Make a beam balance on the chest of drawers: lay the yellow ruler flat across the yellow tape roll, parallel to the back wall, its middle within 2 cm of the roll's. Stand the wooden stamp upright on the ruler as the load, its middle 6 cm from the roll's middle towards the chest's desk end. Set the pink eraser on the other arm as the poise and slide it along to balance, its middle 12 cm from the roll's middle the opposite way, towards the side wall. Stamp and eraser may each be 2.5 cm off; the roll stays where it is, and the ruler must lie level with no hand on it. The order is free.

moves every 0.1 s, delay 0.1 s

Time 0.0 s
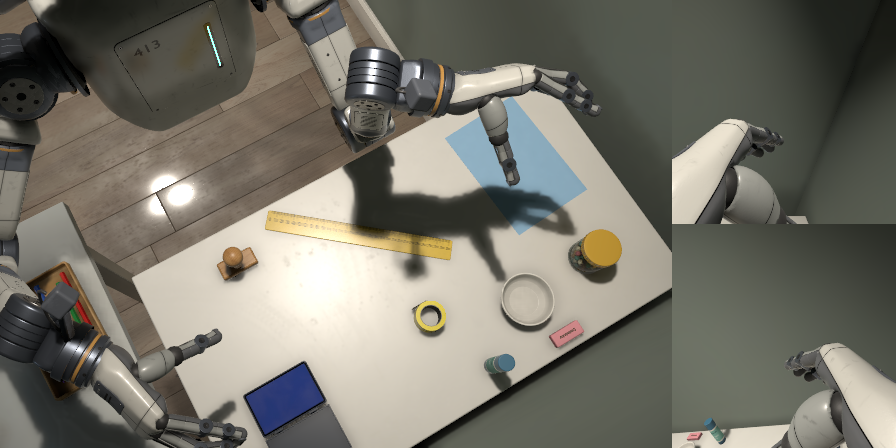C574 R469687253586547519531480407096t515488623i521606624m504606625r487607622l472604602e377715296 L563672324569547444428532438096t515512623i521394624m504394625r487393622l472396602e509724355

hold
Lm500502500
Li498500500m500519499r500511501l500502501
Li496500500m500544485r500542494l502524507
Li495500500m502555462r502563467l506554496
Lm502541456r503550448l507561468
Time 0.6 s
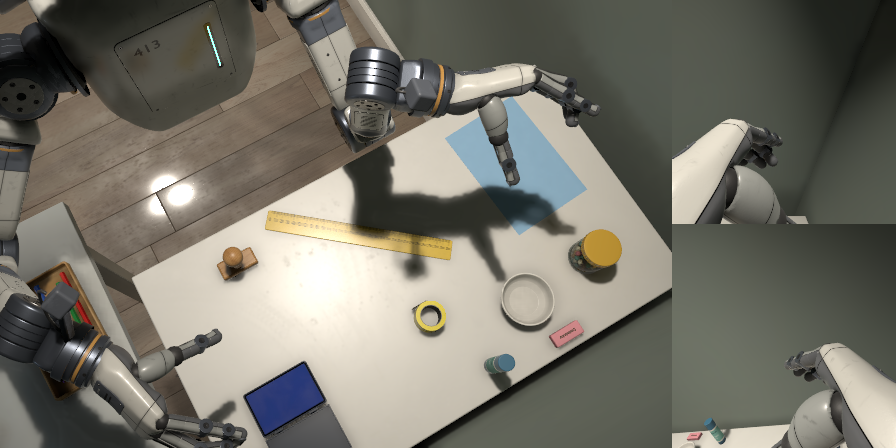C574 R469687253586547519531480407096t515488623i521606624m504606625r487607622l472604602e377715296 L563672324569547444428532438086t515512623i518395624m504428617r487423620l473411608e509724355

Li498500500m502517469r502523457l505538455
Ll501510466
Lm500501494l500499484
Lt500499500i500501500m500500496r500499495
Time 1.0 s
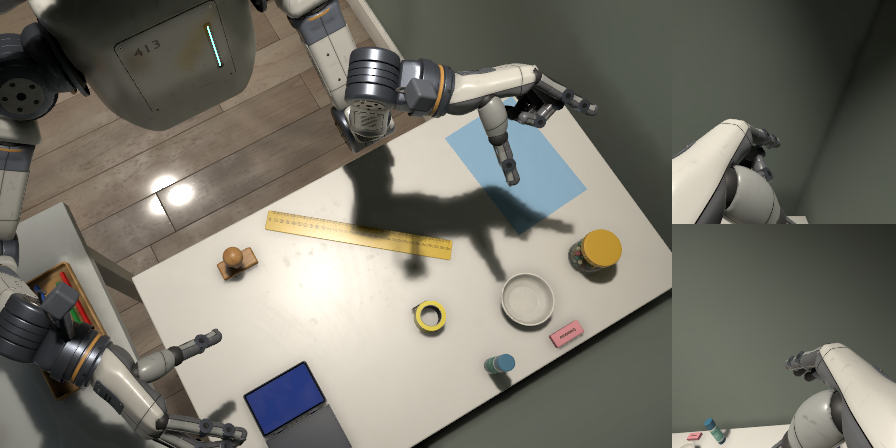C574 R469687253586547519531480407096t515488623i521606624m504606625r487607622l472604602e377715296 L563672324569547444428532438072t515512623i515395624m506456578r490461571l478461564e509724355

L501503497501503500500t500488501i500511501l501500496
L501507493503507500500t500486501i500512501
L502512489504512500500t500487499i500515495e504507515
L503515486505515500500t500489493i500514487e510508523
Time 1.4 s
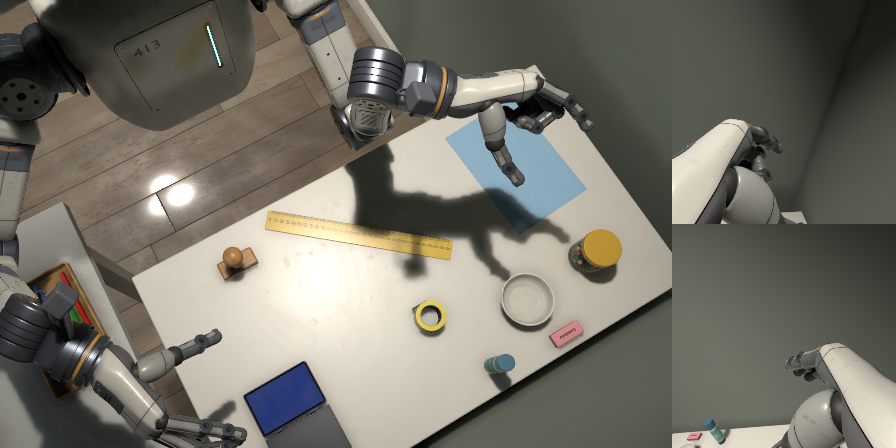C574 R469687253586546519531480407096t515488623i521606624m504606625r487607622l472604602e377715296 L563674321564548441424534445054t515500624i516406625m506456575r490460566l479461559e509724356

L502516485506516500500t500487485i500513484e510508524
L500517485507517500500t501489485i500504493e505508523
L498517486507518500500t500496491i500503494e502508521
L498518488506519500500t500496496i501504497e502507521
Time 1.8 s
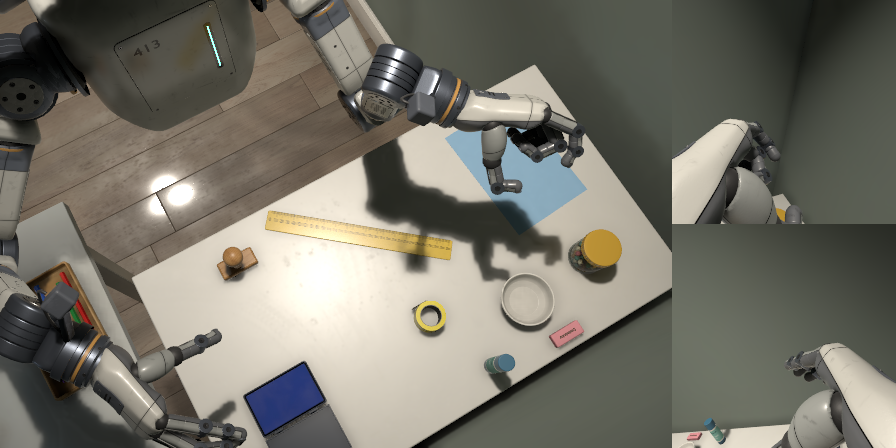C574 R469687253586547519531480407096t515488623i521606624m504606625r487607622l472604602e377715296 L563682314548554431413537468032t516485609i516420611m506456575r490460566l479461559e512728365

L497518489506518500500t499499498i500502497
L496517489506518500500t500499499
L495517490507518500500i500499500
L494518492507518500500
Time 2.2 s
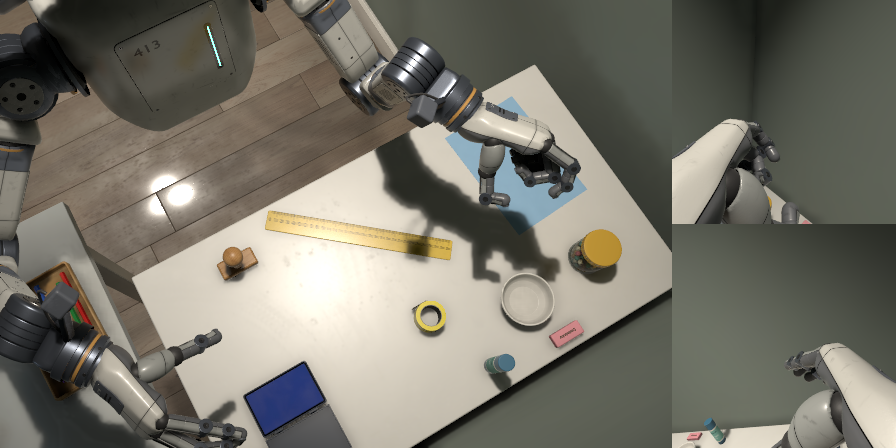C574 R469687253586546519531480407096t515488623i521606624m504606625r487607622l472604602e377715296 L561689310528561426408538496029t516483607i516423607m506456575r490460566l479461559e513730374

L492519493506518500500
L491518494506518500500
L489518495507518500500
L488518496507518500500
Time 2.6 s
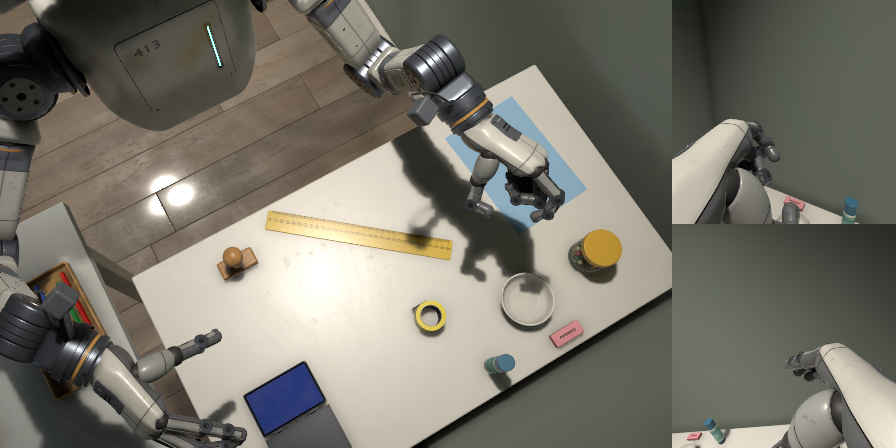C574 R469687253586547519531480407096t515488623i521606624m504606625r487607622l472604602e377715296 L557697307508568427410537524029t516484607i516423607m506456575r490460566l479461559e514731382

L487519497506518500500
L486518499506518500500
L484518500507518501500
L483518502507518501500
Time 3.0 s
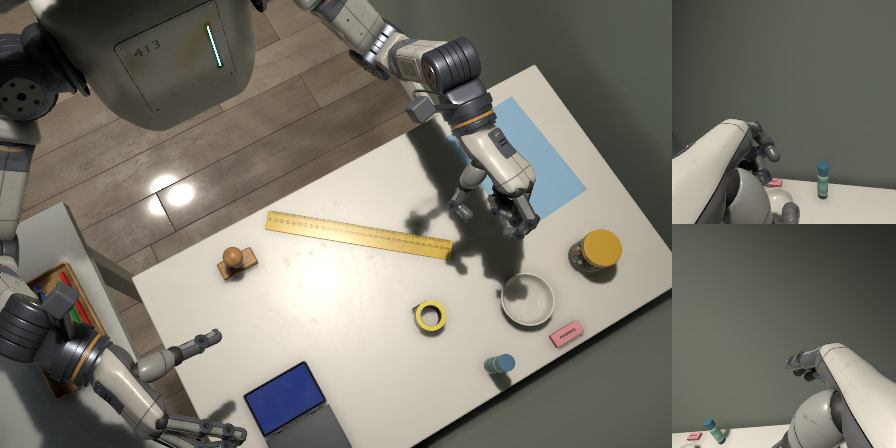C574 R469687253586547519531480407096t515488623i521606624m504606625r487607622l472604602e377715296 L550705306489574434421534551029t516484607i516423607m506456575r490460566l479461559e516730390

L482518503506518500500
L480519504506518500500
L479518505506517500500
L477518507507518501500
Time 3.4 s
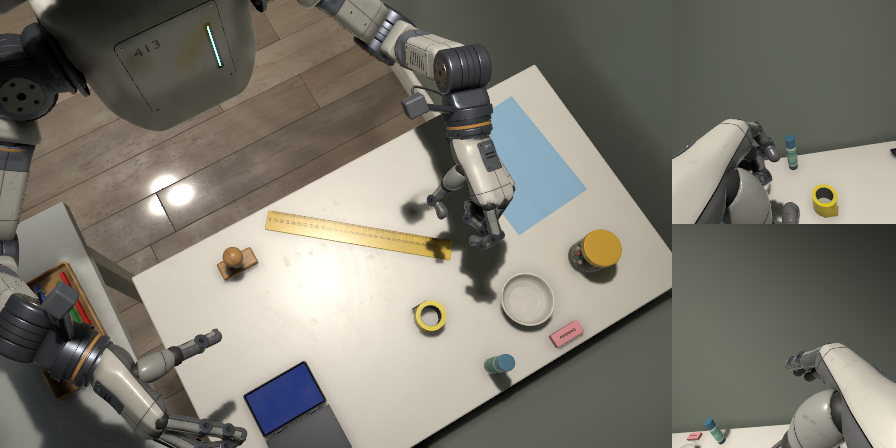C574 R469687253586547519531480407096t515488623i521606624m504606625r487607622l472604602e377715296 L541713307473580446437528572029t516484607i516423607m506456575r490460566l479461559e518729396

L476518508507518501500
L476518508506518500500
L476518508506518500500
L475519508507518500500
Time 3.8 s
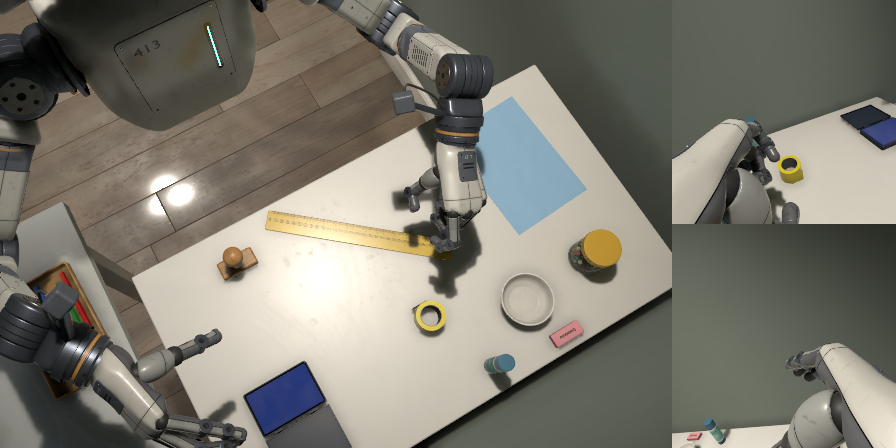C574 R469687253586547519531480407096t515488623i521606624m504606625r487607622l472604602e377715296 L530721311460584462459520589029t516484607i516423607m506456575r490460566l479461559e519727400

L475518508507518500500
L476518508506518500500
L475518508506518501500
L475518508507517501500
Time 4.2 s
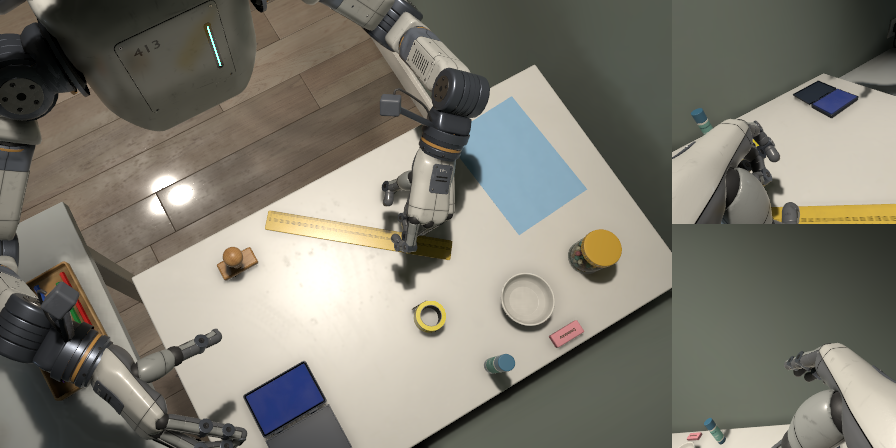C574 R469687253586547519531480407096t515488623i521606624m504606625r487607622l472604602e377715296 L519729315453586483484511598029t516484607i516423607m506456575r490460566l479461559e521726401

L476517508506516500500
L478515507505515500500
L483512505504513500500
L488509504504509500500
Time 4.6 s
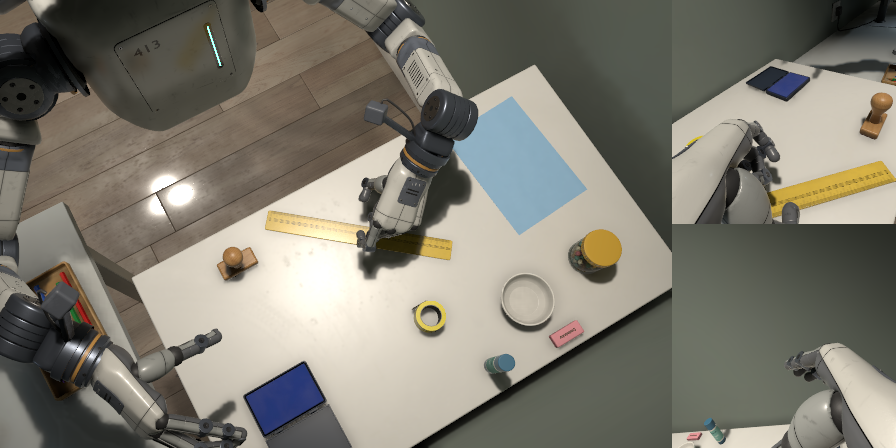C574 R469687253586547519531480407096t515488623i521606624m504606625r487607622l472604602e377715296 L509737318450587502508503600029t516484607i516423607m506456575r490460566l479461559e521726400

L493505503502505500500
L497502501
hold
hold
